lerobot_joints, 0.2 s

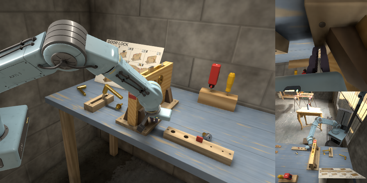R joints 36 61 37 84 -15 33 -70, 700 -80 33, 34 38 -86, -74 67 0, 8. Torso joints 482. Base. Camera 353 -684 486, 36 83 -42, 92 -38 5
{"j1.pos": 35.9, "j2.pos": 60.6, "j3.pos": 36.7, "j4.pos": 84.4, "j5.pos": -15.3, "j6.pos": 32.5, "j7.pos": -70.0, "grip.pos": 10, "t1.pos": 481.9, "forward.pos": 0.0, "left.pos": 0.0, "turn_left.pos": 0.0}

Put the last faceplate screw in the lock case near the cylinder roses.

{"j1.pos": 36.3, "j2.pos": 57.3, "j3.pos": 37.5, "j4.pos": 84.2, "j5.pos": -15.3, "j6.pos": 36.1, "j7.pos": -70.1, "grip.pos": 0, "t1.pos": 481.9, "forward.pos": 0.1, "left.pos": 0.0, "turn_left.pos": 0.0}
